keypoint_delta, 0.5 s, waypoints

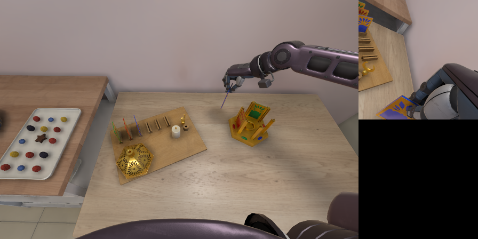R 181 402 404, -5 100 2, -78 -5 62, 0, tips 12 32 105, 20 42 105, 5 45 104, -8 35 48, -18 35 43. Base. Head 0 56. Camera 627, 0 83 56, 100 0 0

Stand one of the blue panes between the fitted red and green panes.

R598491511500500497510500506t503515495i499495497m500495497r500500500l500500500 B500500500
